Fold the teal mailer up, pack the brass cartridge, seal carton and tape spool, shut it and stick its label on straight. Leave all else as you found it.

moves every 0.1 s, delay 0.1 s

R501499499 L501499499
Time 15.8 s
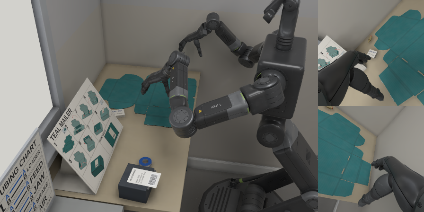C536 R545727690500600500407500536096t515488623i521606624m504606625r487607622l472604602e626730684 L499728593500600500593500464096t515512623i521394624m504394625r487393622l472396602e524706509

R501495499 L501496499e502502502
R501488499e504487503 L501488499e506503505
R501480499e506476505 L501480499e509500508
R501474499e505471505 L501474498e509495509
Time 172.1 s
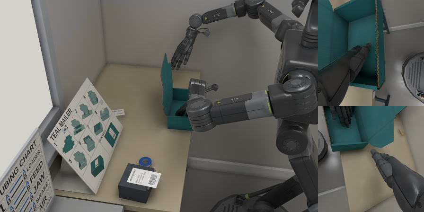C536 R543732674525595518423531444028t555604575i526639602m504654602r482645597l461619590e618653669 L542764580516592464538461416030t555396574i527359600m509342596r482355597l460377585e538691500

L477506499m495505507
Ri501506493 L478506498m492506508
L478506498i499498497m491507509
Ri500505494 L483509496i499498497m490508511
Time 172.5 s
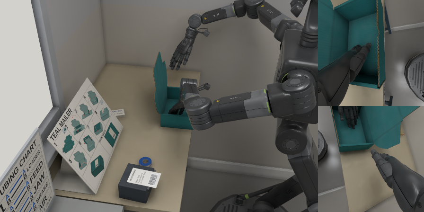C536 R542732674525595518423531444028t555604575i527640601m504654602r482645597l461619590e618652669 L532764582516592464537461415031t555396574i527358599m511342595r482355597l460377585e538691503

Ri500503496 L492515491i499497496m489509511e503501509
L498518489m488510513
Rl500501499 L498517489i500497495m487512514
Rl499503496 Li500498495m486515517
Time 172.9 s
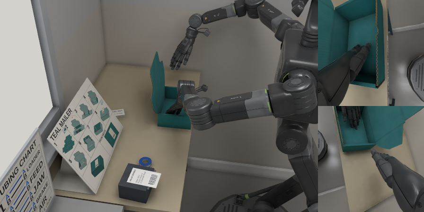C536 R543731674525595518423531444028t555604575i526641601m504654602r482645597l461620589e618652669 L531765582515593467537464414032t555396574i526357598m511340593r482354596l460377585e538691502

Li500498495m486516518r501501502
Li501497494m487516518
Li500500501m487516518
R498500500 Li500502504m486517519
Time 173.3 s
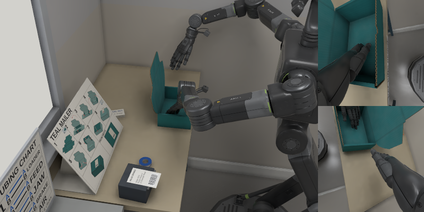C536 R542732674525595518423531444028t555604575i526641601m504654602r482645597l461620589e618652669 L531765582514594468536465413033t555396574i527354592m510341594r482354597l460377585e538691501

R497500501 Lm486519520r501502502
R496500501 Lm485520521
Lm485522522r501501501
Lm484523522r502501500
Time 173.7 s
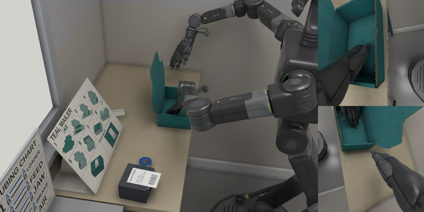C536 R542732675525595518423530444028t555604575i526641601m504654602r482645597l461620589e618652669 L531765582514594469536466413032t555396574i526357597m509341595r482355598l460377585e538691500

Lm484524522
Lm483524522
R498500498 Lm483524522r500499500
R495500496499500501500 Lm483525522
